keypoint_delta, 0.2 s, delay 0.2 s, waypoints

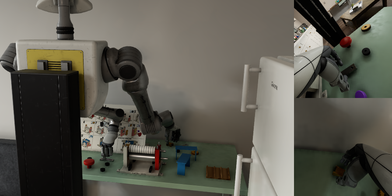R 157 670 1793, -9 98 17, 66 -7 75, 45, tips 14 20 134, 25 82 136, 7 82 135, -11 82 132. L -219 688 1558, 0 100 0, 23 0 97, 19, tips 16 -26 122, 17 -76 123, 7 -47 80, -11 -43 71. Base. Camera 707, 0 21 98, 100 -1 0

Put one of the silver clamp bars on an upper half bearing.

R500516500516498518484502482t503513501i500489500m500487500r500487500 L501500500498500496500500505t500500500i500500500m500500500r500500500 B500500500
